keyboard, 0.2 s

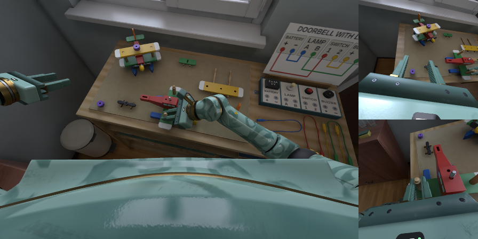R -55 524 253, -81 57 14, 17 -1 99, 14. L -397 378 315, 34 57 75, 91 -1 -41, 50. Base. Camera 1419, 0 91 41, 100 0 0

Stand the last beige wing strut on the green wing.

R> f3 x14
